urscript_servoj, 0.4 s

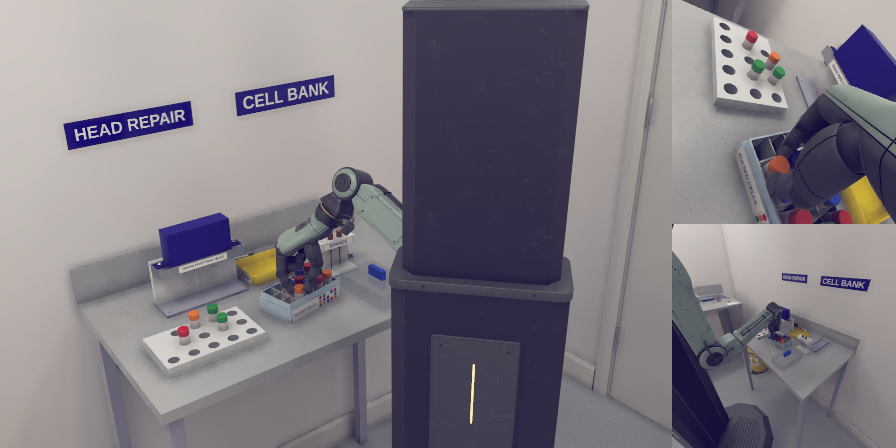R joints -53 -1 113 28 -86 -45, 248 405 70, 0 2 -100, -22 98 2, 8, tips 20 37 148, 21 74 150, 8 54 76, -13 51 68. Torso joints 698. Base. Camera -1081 -27 821, 89 23 -40, 23 -97 -4
servoj([-0.9258, -0.0260, 1.9806, 0.4898, -1.4959, -0.7870])
rq_move(238)
set_thumb([0.020, 0.037, 0.148])
set_index([0.021, 0.074, 0.150])
set_middle([0.008, 0.054, 0.076])
set_ring([-0.013, 0.051, 0.068])
set_torso([0.698])
set_base([0.000, 0.000, 0.0000])

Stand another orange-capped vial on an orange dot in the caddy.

servoj([-0.9270, -0.0312, 1.9833, 0.4855, -1.4894, -0.7800])
rq_move(239)
set_thumb([0.020, 0.036, 0.148])
set_index([0.021, 0.075, 0.150])
set_ring([-0.013, 0.050, 0.068])
set_base([0.000, 0.000, 0.0002])
